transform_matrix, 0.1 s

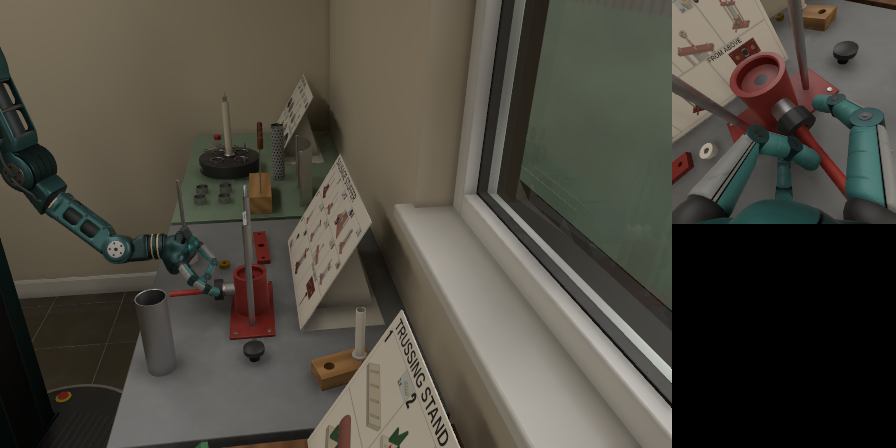R 578 -45 74, 84 -18 -51, -51 -58 -63, 65, tips 0 29 107, 40 23 153, -40 23 152. Base. Camera 934 -1087 766, -8 89 -45, 100 9 1
matrix: 0.182 -0.512 0.840 0.578 -0.793 -0.582 -0.182 -0.045 0.582 -0.632 -0.512 0.074; gripper: 0.065; thumb: 0.000 0.029 0.107; index: 0.040 0.023 0.153; middle: -0.040 0.023 0.152
base: 0.000 0.000 0.000

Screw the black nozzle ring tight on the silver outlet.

matrix: 0.142 -0.478 0.867 0.578 -0.627 -0.721 -0.295 -0.042 0.766 -0.501 -0.402 0.072
